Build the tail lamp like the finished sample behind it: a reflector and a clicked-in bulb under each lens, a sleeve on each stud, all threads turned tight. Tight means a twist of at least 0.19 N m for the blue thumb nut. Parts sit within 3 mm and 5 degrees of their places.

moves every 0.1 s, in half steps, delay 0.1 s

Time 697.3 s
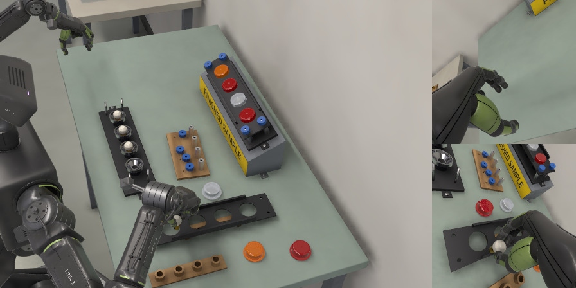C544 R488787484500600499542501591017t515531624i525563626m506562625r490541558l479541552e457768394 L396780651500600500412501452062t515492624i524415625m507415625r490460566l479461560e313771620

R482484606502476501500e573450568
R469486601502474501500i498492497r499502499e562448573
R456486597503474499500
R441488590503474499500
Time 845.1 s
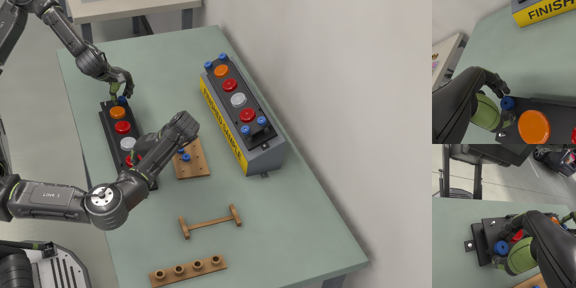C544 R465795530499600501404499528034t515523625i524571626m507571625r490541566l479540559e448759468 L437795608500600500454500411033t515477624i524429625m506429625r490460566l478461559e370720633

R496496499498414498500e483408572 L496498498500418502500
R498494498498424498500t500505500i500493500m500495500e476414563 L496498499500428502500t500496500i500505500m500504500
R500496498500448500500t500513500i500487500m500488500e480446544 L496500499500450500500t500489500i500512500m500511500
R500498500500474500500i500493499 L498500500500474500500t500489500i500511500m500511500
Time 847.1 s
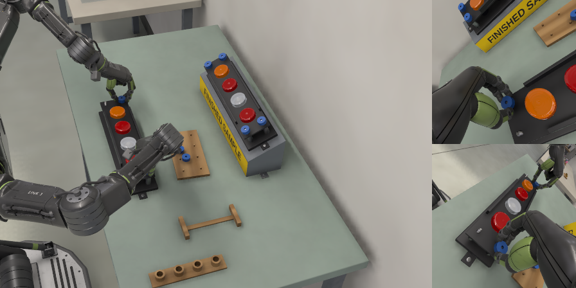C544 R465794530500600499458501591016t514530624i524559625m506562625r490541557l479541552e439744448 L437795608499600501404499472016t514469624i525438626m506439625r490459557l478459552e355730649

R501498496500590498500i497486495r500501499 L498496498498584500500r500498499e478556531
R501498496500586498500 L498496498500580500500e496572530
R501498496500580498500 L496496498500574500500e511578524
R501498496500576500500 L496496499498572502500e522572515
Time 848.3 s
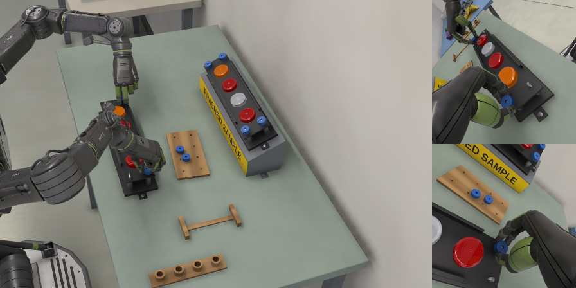C544 R465795531499600501598501519015t513531624i525559625m505562625r490542556l478542551e429722453 L438795608500600500488500599014t520468624i523436626m504441624r490457556l478458551e367757653

R496496498500496500500e500500498 L496496498500496500500
Lt493475490
hold
R498498500
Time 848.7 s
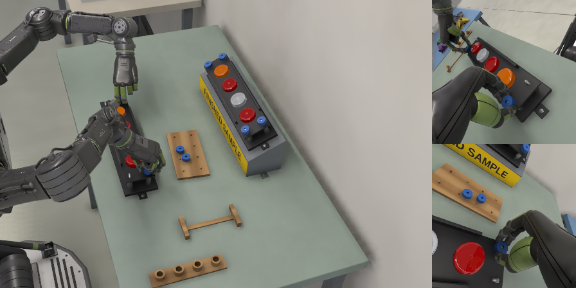C544 R465795531500600501599500512015t514531624i525560626m505562625r490542556l478542551e430722454 L438795608501600499495501600015t520468624i523436626m505441625r490457556l478458551e368757653

Lt493474489m501509495
R498498500500502500500 L496498499500502500500
R498498500500520500500e510506515 L496498499500520500500
R498496500500540500500t509528489i496484494e516506534 L496498498502540500500t492475490
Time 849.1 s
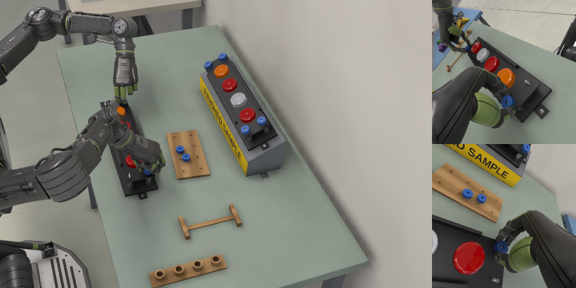C544 R465795531500600501600500510015t514531624i525560625m505562625r490542556l478542551e430722455 L438795608501600499497501600015t519468624i523436626m506440625r490457556l478458551e369757652

R498496498500552502500 L496498498502552500500
R496498498500554502500 L496498499500554500500t491475489i498520493m500510496
R496496498498536500500 L496498499500536500500
R496496498498514500500t513528489 L496498499502516500500
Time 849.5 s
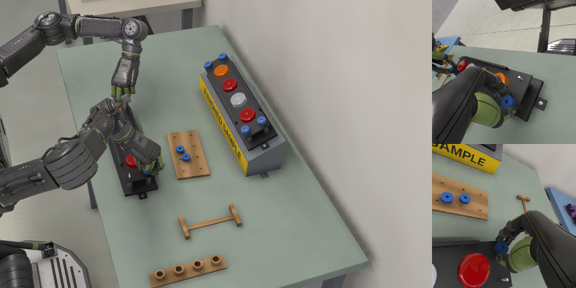C544 R465795531499600501597501475015t511531624i524559626m505563625r490542556l478542551e432722463 L438795608501600499531501595015t519468624i525437626m506441625r490457556l478458551e377758648

R496496498500504500500 Lt490475490
hold
R498498500500500500500 L496498501500500500500
Lt489474489
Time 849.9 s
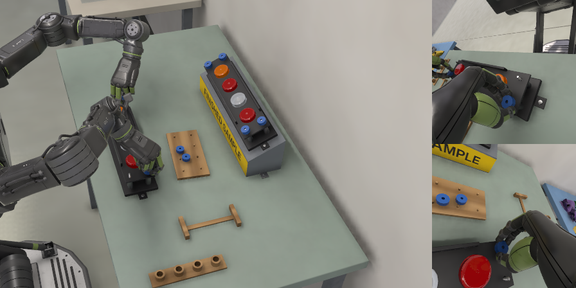C544 R465795531500600501596501472015t511531624i524559625m505563625r490542556l478542551e433722465 L438795607501600499534500594014t519469624i525437626m505441625r490457556l478458551e378758647

Rt515528488
hold
Rt515527490m500486494 Lt492475490i496518494m500508496
R496496498500500500500t507513496i498493497m500493497 L496498499500500500500t495488496i498509497m500504498
R497496496500496500500t499500500i500501500m500501500 L496498499500494500500t501500500i501500500m501500500
R497498496500496500500t500498500i500502500m500502500 Lt500502500i500498500m500498500
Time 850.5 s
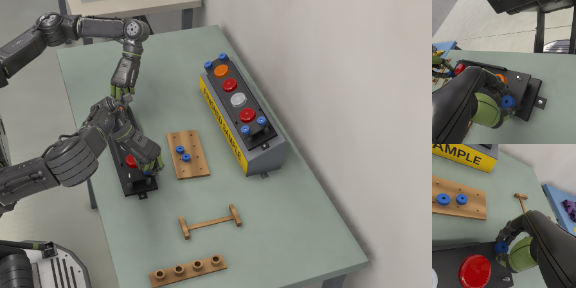C544 R465795531500600501596501473016t511531624i524559625m505563625r490542556l478542551e433722465 L438795607501600499534501594015t518469624i525437626m505441625r490457556l478458551e378758647

Rt501496500i500504500m500504500 Lt499504500i500496500m500496500
Rt502492500i500511500m500509500r500499502l500499501 Lt498509500i499491499m500489500r500502502l500501502
R496498498t503493500i500512499m501508500r500499504l501497503 Lt498508500i499493499m501488500r500501504l500501503
Rt503496500i499508499m501502500r500497505l500498505 Lt498503500i499497499m501491500r500503504l501502506
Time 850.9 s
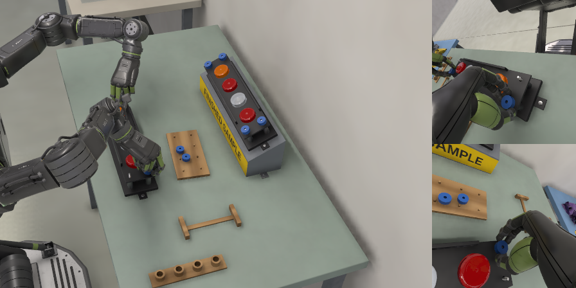C544 R465795531500600501597501475026t511526624i525565626m505569625r490542556l478541551e433722464 L438795608501600499532501595026t518474624i525431626m505435625r490457556l478458551e377758647

Rt502500500i499502500r500499506 Lm501498500r500501505l500501504
Ri499499501l500500502 Lt499499500r500500504l500500502
Rt501501500r500501503l501500502 L500500498i500501500m500501500r500500504l500500502
Ri500498500r500500502 L500500498502498500500r500500502
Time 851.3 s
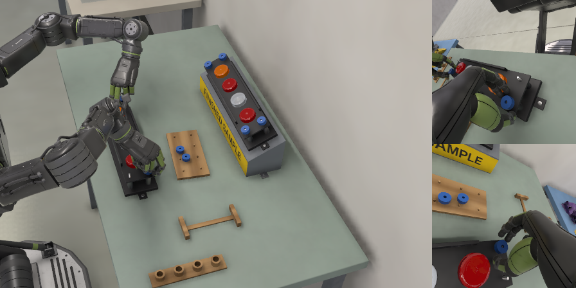C544 R465795531500600501597501475034t514522624i524572625m506571625r490540563l478539556e433722464 L437795608501600499531501595034t516477624i524428625m506428625r490459562l478460556e377758647

Rr500500502l500500502 Lr500500502
Rl500500502 L498500500500500500500m500501501r500500502l501500501
Ll501500501
hold
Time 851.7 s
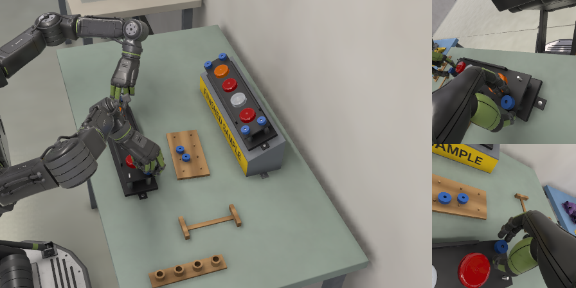C544 R465795531500600501597501475033t515523624i524571625m506571625r490540566l478539559e433722464 L438795608501600499531500595033t516477624i524429625m506429625r490460565l478460558e378758647

Ll500501501
hold
R498496498 L498498498m500499500
hold
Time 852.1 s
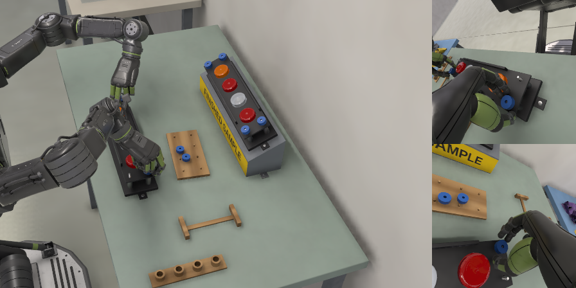C544 R465795531500600501597501475033t515523624i524571625m506571625r490540566l478539559e433722464 L438795608500600499531501595033t516477624i524429625m506430626r490460566l479461559e378758647

R498494498 L498496498
R498492500 L498492500
R500484498 L500484498
R501470494 L503470494
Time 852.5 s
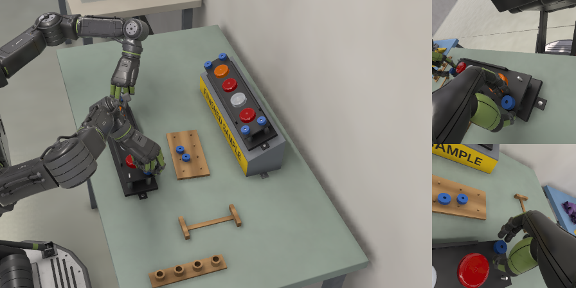C544 R465793531500600501597501475033t515523624i524571625m506571625r490540566l478539559e432721463 L438793608500600499531501595033t516477624i524429625m506429625r490460566l479461559e378758647

R507460475500496500500 L509464489500492500500t499502500i500498500m500498500
R517460444498492502500 L519470480500480500500
R527466419498490500500e475516414 L523480475500470500500
R533474403500488500500 L526490471500466500500
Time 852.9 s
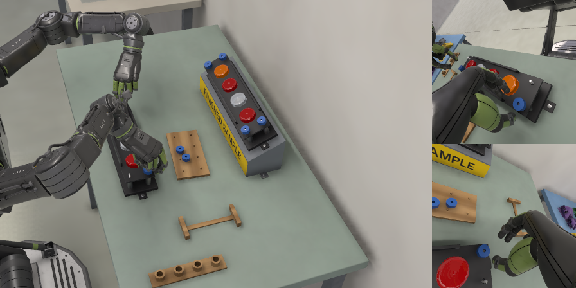C544 R468786523499600501598501479033t515523624i524571625m506571625r490540566l478539559e430721456 L441788605500600499522501598036t515479624i524427625m506427626r490460566l479461559e379756645

R533480401500486500500e479556396 L528498473500464500500e500490498
R535482402498486500500 L530500474500464500500
R535484404498486500500 L527500475500464500500
R530484409498488500500 L525502475500462500500
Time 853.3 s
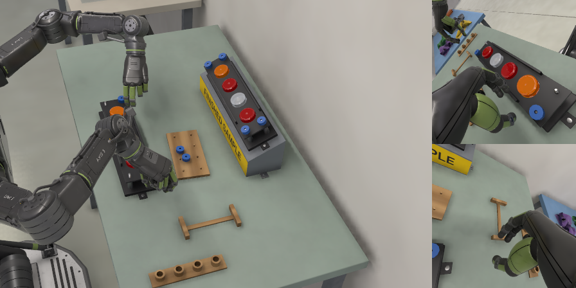C544 R476782502499600500599501489033t515523624i524571625m506571625r490540566l478539559e424732434 L447788599500600500495500600037t515479624i524427625m506427626r490460566l479461559e380754645

R524484424498490500500e478554449 L525500475500462498500
R517488448498492500500 L525500475500464498500
R510494471 L527502475500464498500
R501496490 L527502475498464500500e503484492
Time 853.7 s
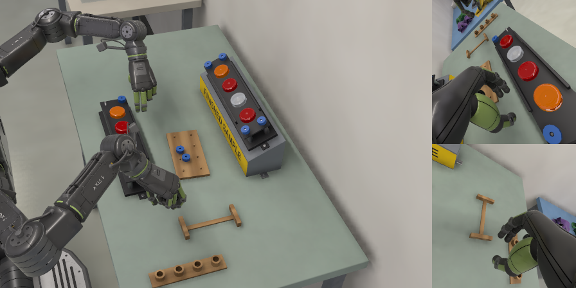C544 R481779487499600500600501496033t515523624i524571625m506571625r490540566l478539559e419743423 L454788593500600500467500594037t515479624i524427625m506427626r490460566l479461559e380753644

L527502475498464500500
R498496502500500498500 L527502475500464498500
R498496502 L528502473500464498500
L528502473500464500500
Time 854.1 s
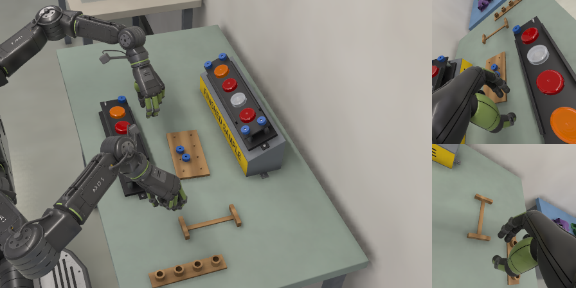C544 R481779486500600500600500496033t515523624i524571625m506571625r490540566l478539559e418744422 L460789588500600500443500582037t515479624i524427625m506427626r490460566l479461559e381749642

L528504473500464500500
L528504473498462498500e513472477
L528504473498462498500e514468474
L528504473500464500500
